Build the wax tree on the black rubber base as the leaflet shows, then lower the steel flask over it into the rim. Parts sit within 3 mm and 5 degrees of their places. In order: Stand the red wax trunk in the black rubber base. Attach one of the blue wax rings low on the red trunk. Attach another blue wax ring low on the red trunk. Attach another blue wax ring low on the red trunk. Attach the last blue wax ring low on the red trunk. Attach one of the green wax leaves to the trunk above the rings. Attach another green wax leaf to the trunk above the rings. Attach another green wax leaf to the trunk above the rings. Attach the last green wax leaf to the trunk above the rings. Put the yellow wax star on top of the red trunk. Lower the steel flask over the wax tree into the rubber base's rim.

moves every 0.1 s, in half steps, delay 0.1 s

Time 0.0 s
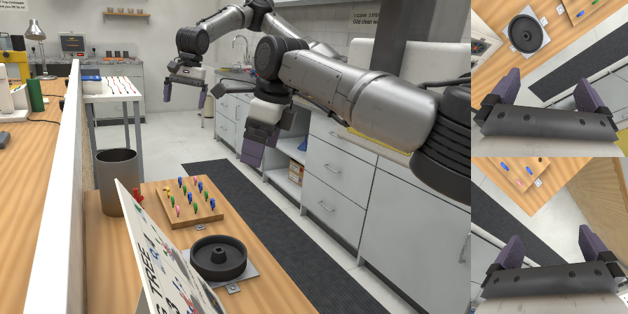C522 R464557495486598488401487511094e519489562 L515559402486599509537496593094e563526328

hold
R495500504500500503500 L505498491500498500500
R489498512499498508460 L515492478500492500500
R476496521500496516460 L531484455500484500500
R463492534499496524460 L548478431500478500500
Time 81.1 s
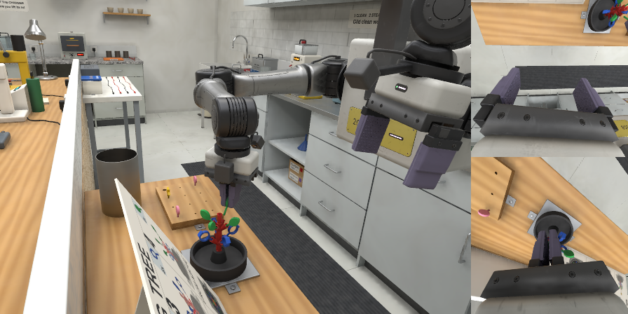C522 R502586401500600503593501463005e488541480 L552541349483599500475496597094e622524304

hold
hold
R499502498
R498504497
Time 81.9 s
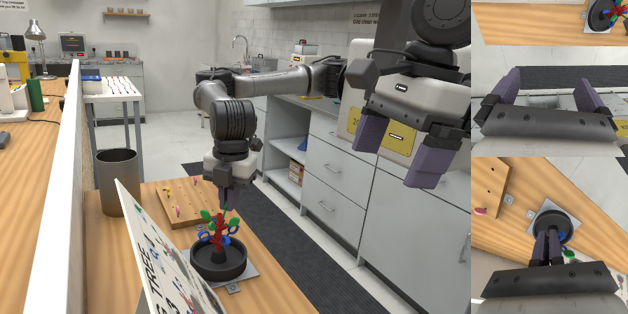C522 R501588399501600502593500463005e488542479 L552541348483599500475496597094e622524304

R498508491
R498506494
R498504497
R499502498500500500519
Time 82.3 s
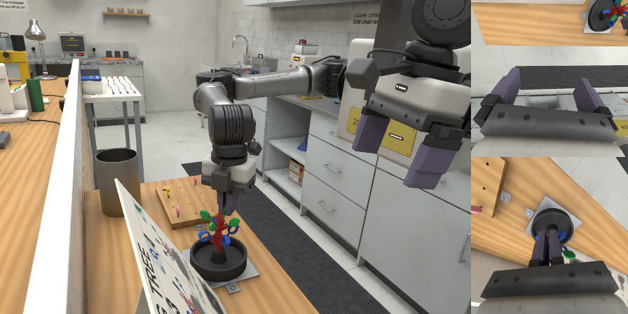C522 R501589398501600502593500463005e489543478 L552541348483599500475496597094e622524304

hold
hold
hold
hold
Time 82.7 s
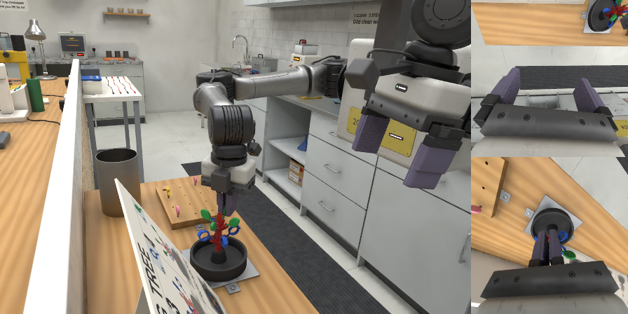C522 R501590398501600502593500463016e489543478 L552541348483599500475496597094e622524304

hold
hold
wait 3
R501490504500502500500
R502478506502504499500
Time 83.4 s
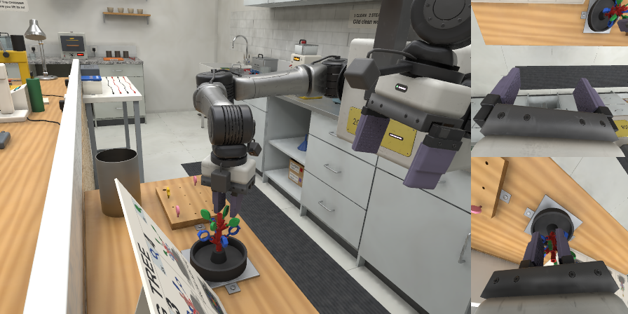C522 R501589398501600502593500463024e488542478 L552541348483599500475496597094e622524304

R502460512506514498500
R501448520509526495500
R493448536514546492500
R484464554517564486500
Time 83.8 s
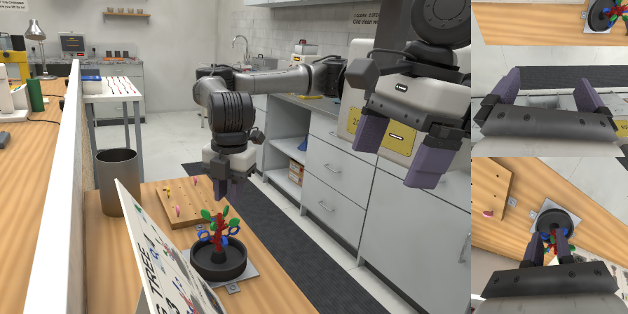C522 R501579403506600508584500445024e488537480 L552541348483599500475496597094e622524304

R476490573519578482500
R469512586520588477500
R464524593516592472500
R461526590511592468500e494530615
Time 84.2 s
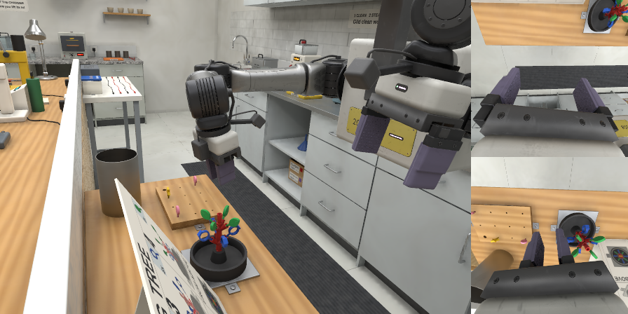C522 R494580420528595510537499407024e485541496 L552541348483599500475496597094e623524304

R452526581505592468500e501530614
R441526570502592468500e509532608
R428526557495592468500e516534600
R419528549489592470500e522532598
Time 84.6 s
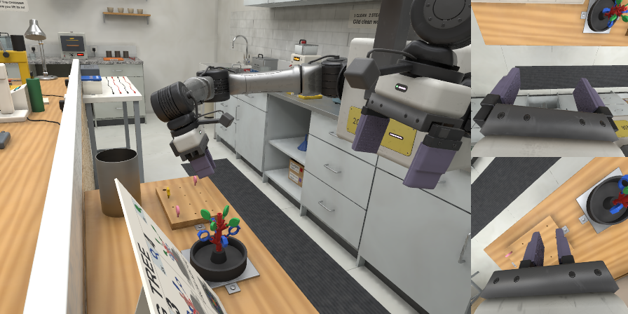C522 R484585434548587489478500402024e486548520 L552541348483599500475496597094e623523304

R414528543484590474500
R416532539481588477500
R430544530479578481500
R451556521482562487500
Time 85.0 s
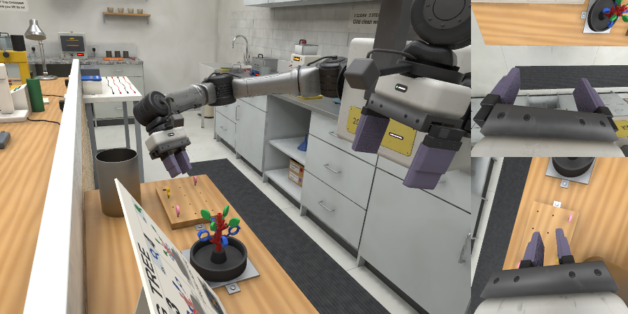C522 R465593444541572444419500441024e492555537 L552541349483599500475496597094e623523304

R472560510488542494500
R488556502493522498500
R498542497497510500500
R500528497
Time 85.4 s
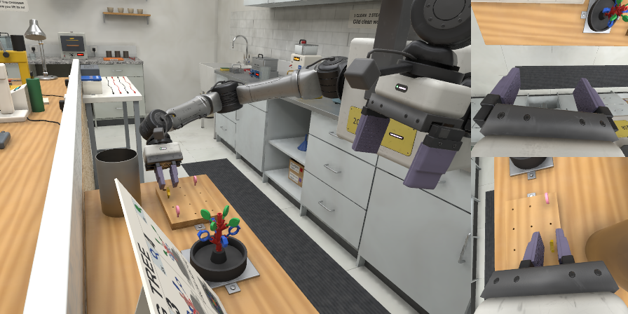C522 R461604445530567432408500460024e496561541 L552541348483599500475496597094e623523304

R500514500
hold
hold
hold
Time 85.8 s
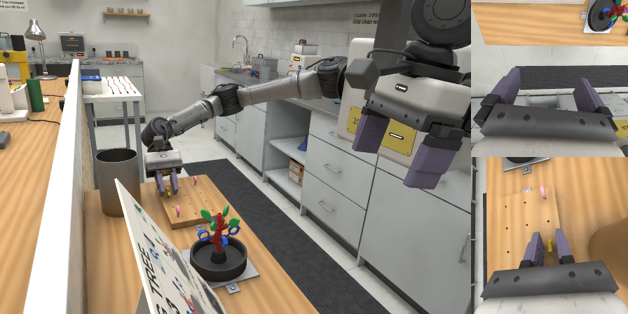C522 R461606445530568432408500460024e496562541 L552541348483599500475496597094e623523304

R502500499500500500482
hold
hold
hold
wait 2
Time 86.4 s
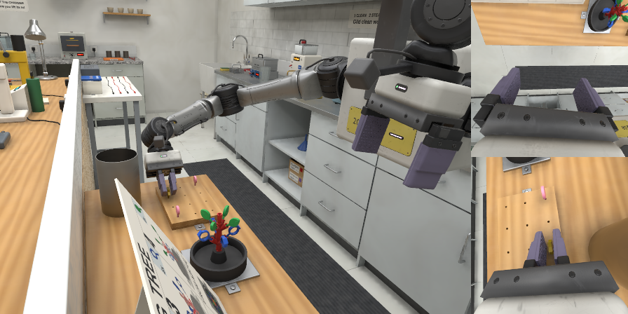C522 R461606445530568432408500460006e496562541 L552541348483599500475496597094e623523304

hold
hold
R500500500500500500497
hold
hold
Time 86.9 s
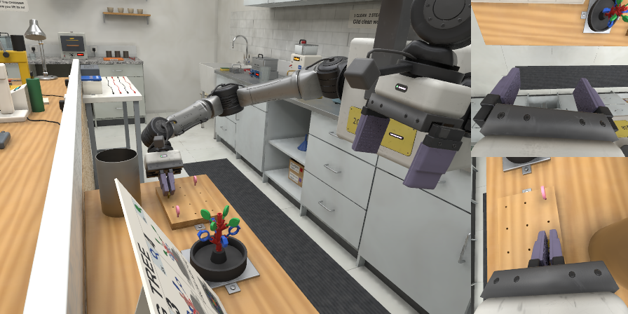C522 R461606445530568432408500460006e496562541 L552541348483599500475496597094e623523304

R500496500500500500505
R500488500
R498478501
R502468496
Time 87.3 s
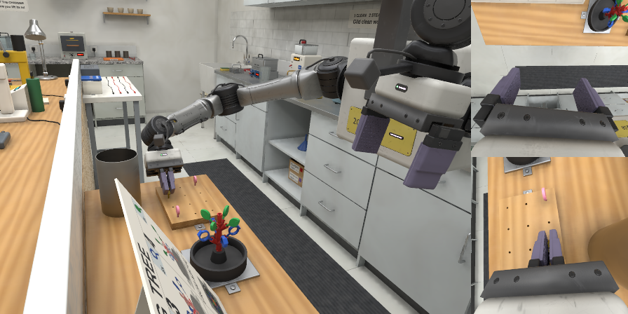C522 R461603445530568432408500460005e496561541 L552541348483599500475496597094e623523304

R517454473
R535442444e485476481
R549442420e479472468
R557450408
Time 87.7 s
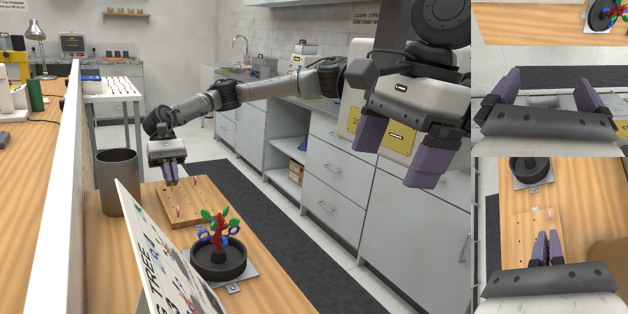C522 R469591432529568433408500460006e493556537 L552541348483599500475496597094e623523304

R561454403
R564456401
R564454401
R564456401
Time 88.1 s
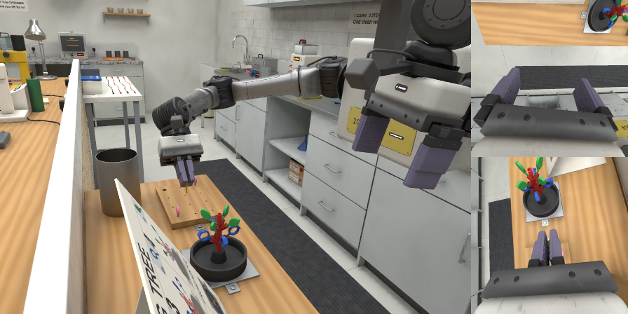C522 R482582411530568433408500460006e488553524 L552541348483599500475496597094e623523304

R562456402500498500500
R561458403e486470412
R554466411
R547480424
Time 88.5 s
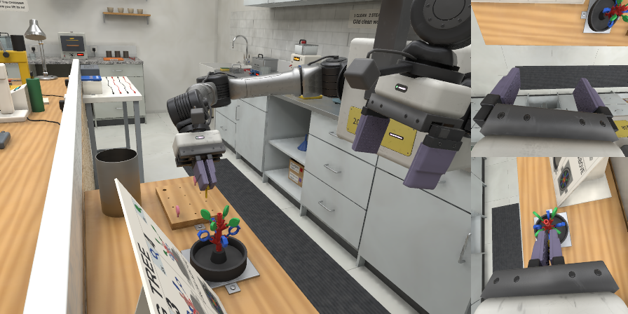C522 R493575393530568433409500459006e485547506 L552541348483599500475496597094e623523304

R533498448
R519510472
R507514489
R503508498
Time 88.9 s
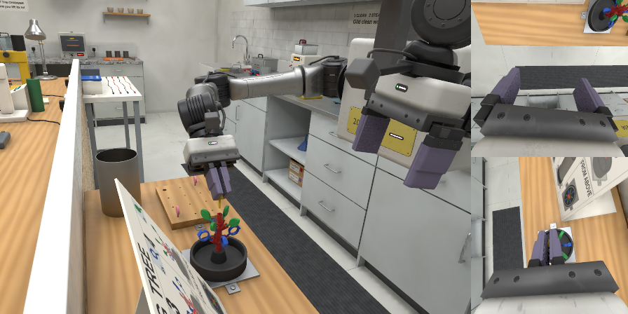C522 R498575386530568433409500459006e485547498 L552541348483599500475496597094e623523304

hold
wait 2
R498502501
R498506501
R500510500
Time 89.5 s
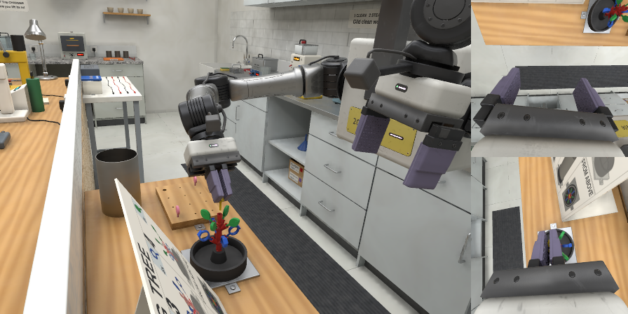C522 R498576386530568433409500459006e486548499 L552541348483599500475496597094e623523304

R500512500
R499514498
R499514498
R500512500
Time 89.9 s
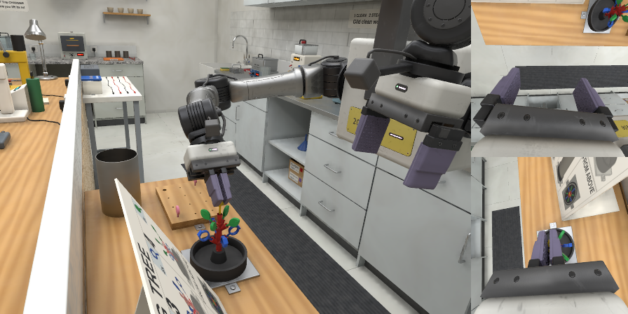C522 R498579386530568433409500459006e486550498 L552541348483599500475496597094e623523304

R501508502
R500506500
R500502500498500501518
hold
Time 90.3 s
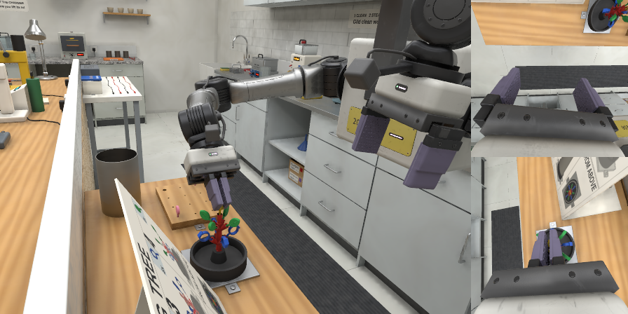C522 R498580386530567433409500459006e486550499 L552541348483599500475496597094e623523304

hold
R500500500
hold
hold
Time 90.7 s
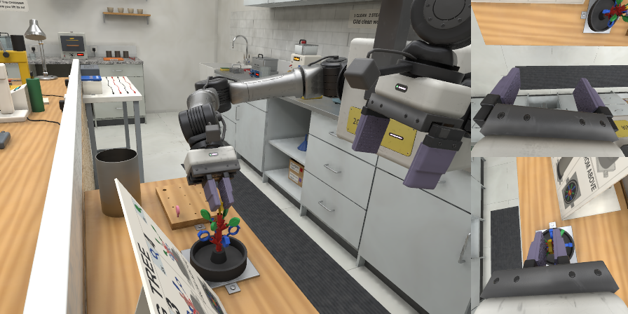C522 R498580386530567432409499459023e486550499 L552541348483599500475496597094e623523304

hold
hold
hold
R500498500
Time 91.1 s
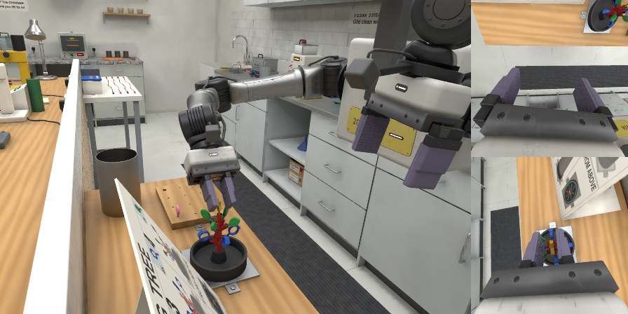C522 R498580386530567432409499459024e486550499 L552541348483599500475496597094e623523304

R500490500
R498480501502500499506
R495466509506500501500
R488458520508500504500
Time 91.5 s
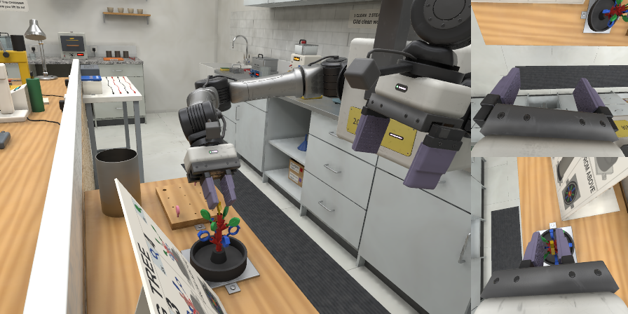C522 R498577386530568433409500459024e485548499 L552541348483599500475496597094e623523304

R475462543515500509500
R463476565523500510500
R450490585527500512500
R442502597528500513500e499460557
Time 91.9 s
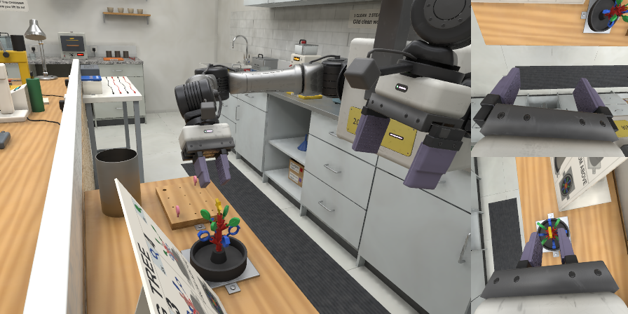C522 R492571397526577442409500459030e484539506 L552541348483599500475496597094e623523304

R437508604530500512500e502462560
R436508602531500514500
R427508594531500514500
R418506586531500514500
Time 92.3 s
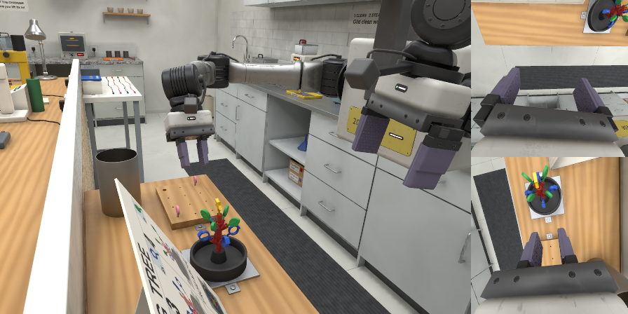C522 R477572421516591463409500459030e485532518 L552541349483599500475496597094e623523304

R410508577531500514500
R402506570531500514500
R400508564531500514500
R402506560528500513500
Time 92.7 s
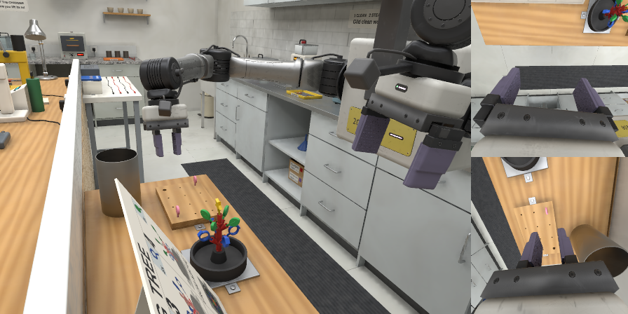C522 R457573436508598484409500459030e485529519 L552541349483599500475496597094e623523304

R416506554526500513500
R431504545522500511500
R456502525513500507500
R477502510507500505500
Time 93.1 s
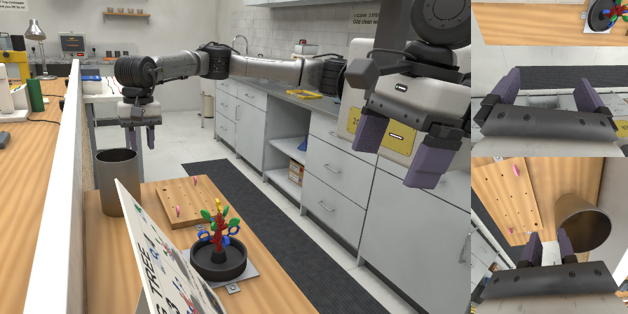C522 R442574445501600499409500459030e485527515 L552541349483599500475496597094e623523304

R491502505
hold
hold
hold
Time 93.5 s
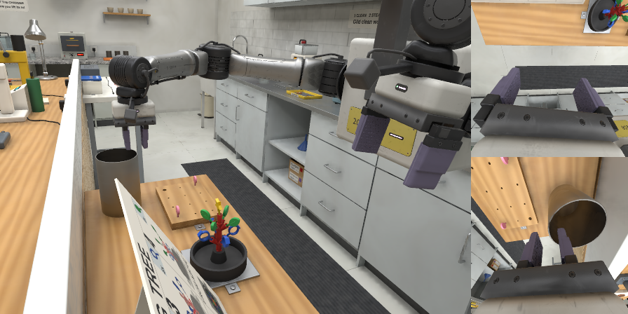C522 R441574446500600500409500459030e485527515 L552541348483599500475496597094e623523304

R500506500
R500514500
R500524500e499504498
R502532499
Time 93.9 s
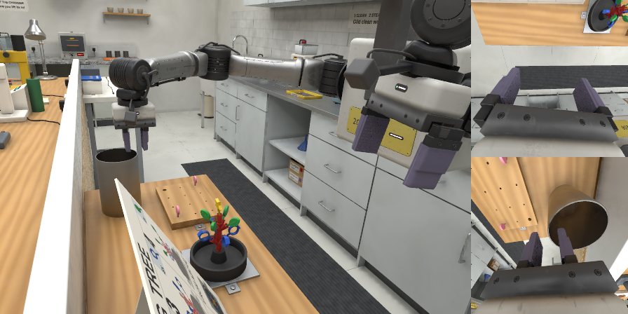C522 R441578446500600500409500459030e485528515 L552541349483599500475496597094e623523304

R500538497
R500544500502500499500
R500538500
R499528498
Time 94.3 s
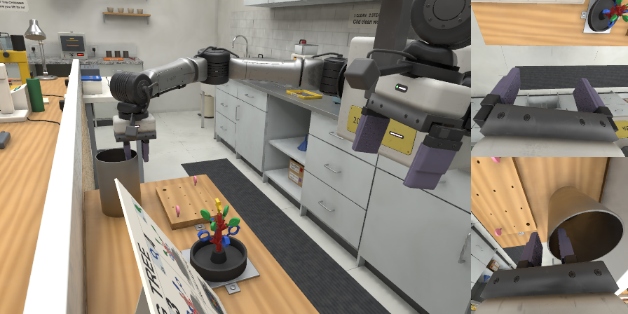C522 R441585446500600500409500459030e485531514 L552541348483599500475496597094e623523304

R499518498
R500510500
hold
hold
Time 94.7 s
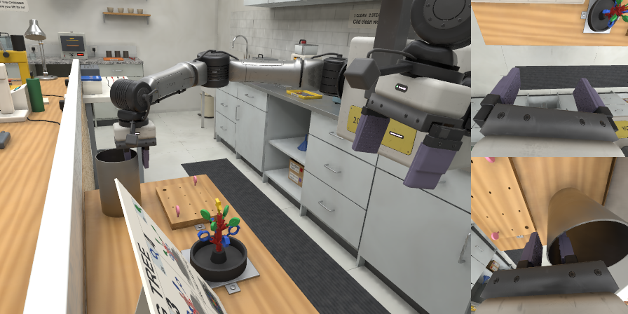C522 R441588446500600500409500459030e485533514 L552541348483599500475496597094e623523304

hold
R500498500500500500470
hold
R500500500
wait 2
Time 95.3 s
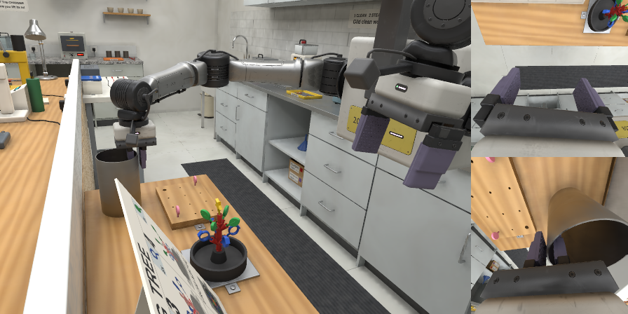C522 R441588446500600500409500459005e485533514 L552541348483599500475496597094e623523304

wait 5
R502496499
R503492498
R508480494
R513466487
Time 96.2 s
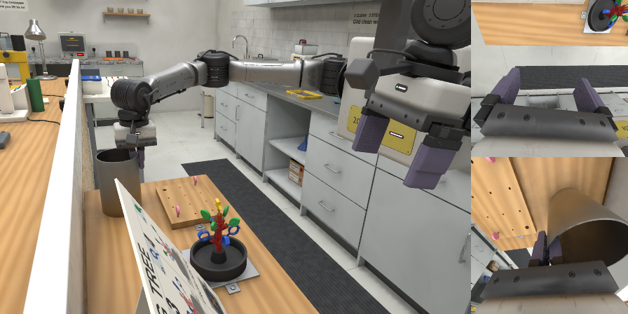C522 R442588446501600501409501460005e485532514 L552541349483599500475496597094e623523304

R521450478
R529436472
R539428466
R546426461
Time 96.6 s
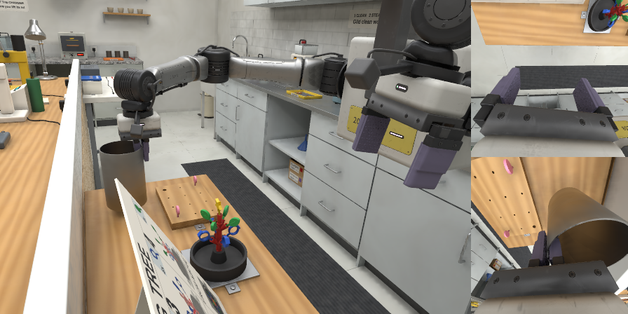C522 R449576440501600501409501459005e485527513 L552541349483599500475496597094e623523304

R550426457
R552426456
R552426456e507458479
R550428457e508458478
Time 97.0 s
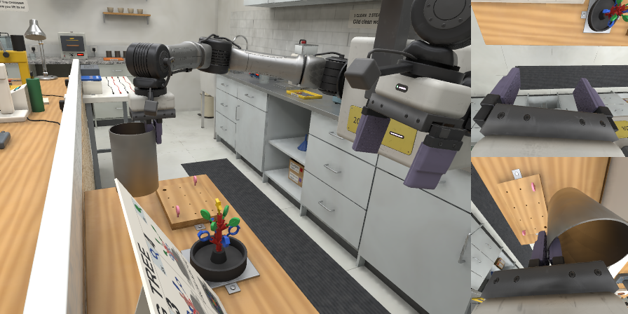C522 R460561431501600501409501460005e486519508 L552541348483599500475496597094e623523304

R553432458e508460475
R554438455e508466471
R557450452e508470465
R560464450e509474463
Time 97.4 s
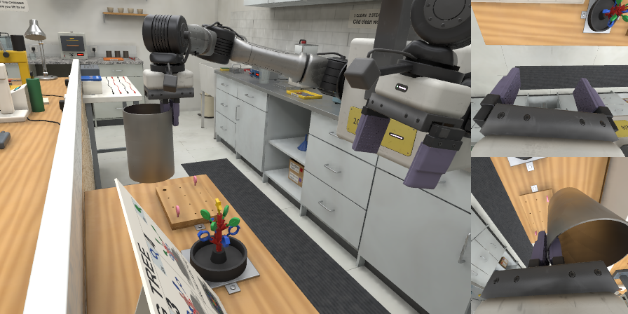C522 R470550423501600501409501460005e487512501 L552541349483599500475496597094e623523304

R564478449e507482461
R566486445e509484460
R566494445e509488454
R566496445e511488450
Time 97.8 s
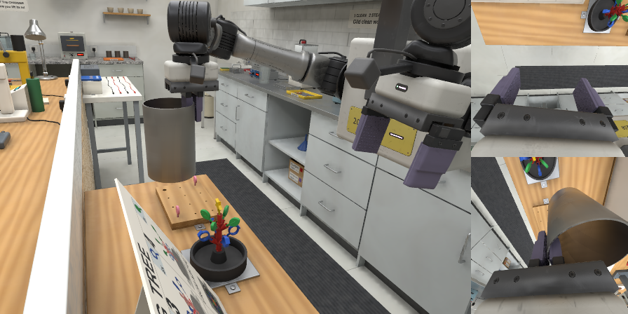C522 R486547411501600501409501459005e489509491 L552541349483599500475496597094e623523304

R567496446e513490449
R567496446e515490448
R561496449e516490449
R555494454e517490454
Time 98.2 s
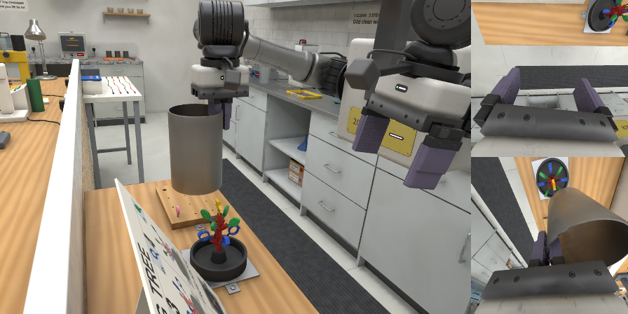C522 R499547401501600501409502459005e492507480 L552541349483599500475496597094e623523304

R541496465e514492466
R530496476e510496474
R516496485e507494487
R507494492e505494493
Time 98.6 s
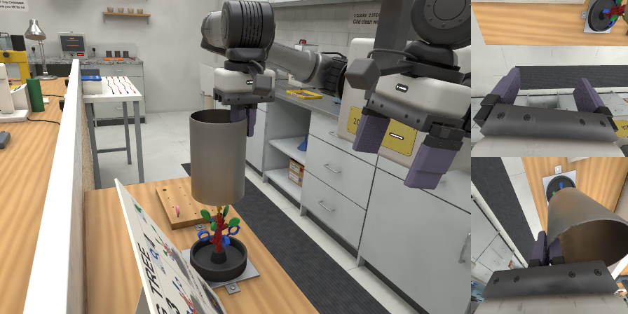C522 R507547394501600501409501459005e494507474 L552541349483599500475496597094e623523304

R500494497e501496502
Re500496503
R499496498498500504500
hold
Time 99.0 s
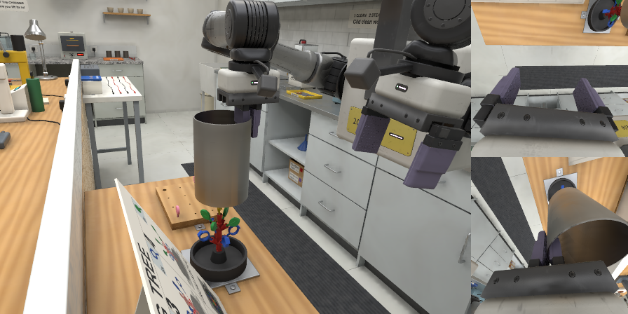C522 R508547394501600501409501459005e494506474 L552541349483599500475496597094e623523304

hold
R498494501
hold
R497498500
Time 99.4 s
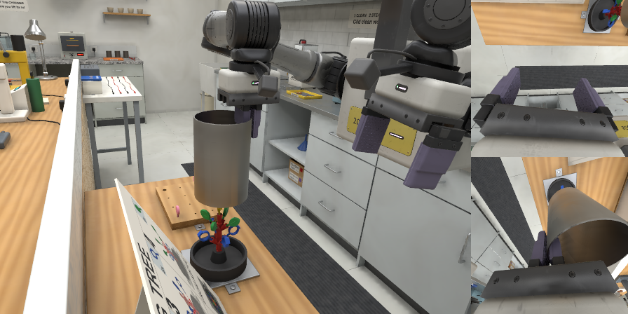C522 R508547394500600500409501459005e494506474 L552541349483599500475496597094e623523304

R497502500
R497514500
R497530500
R499546498
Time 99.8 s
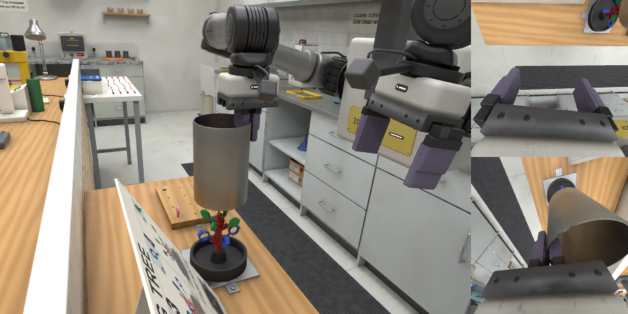C522 R507553394500600500409501459005e493508474 L552541349483599500475496597094e623523304

R500554500
R500560500
R497564500
R499564498
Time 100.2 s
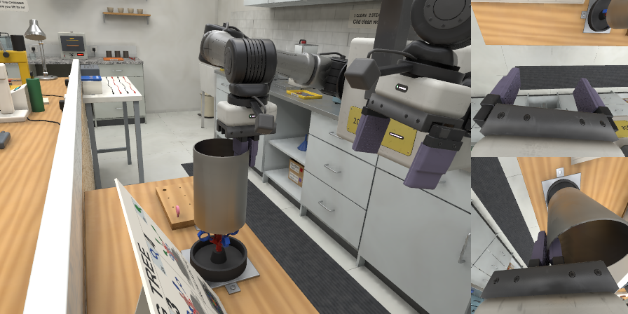C522 R507566394500600500409500459005e491516474 L552541349483599500475496597094e623523304

R499562498
R500554500
R500542500
R499530498
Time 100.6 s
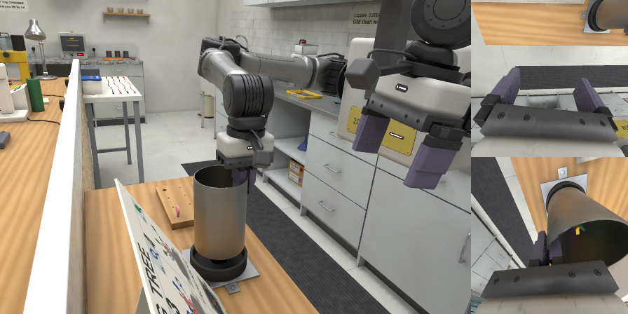C522 R508577394500600500409501459005e490523473 L552541349483599500475496597094e623523304

R499522498
R497516500
R497514500
R499512498e500504500
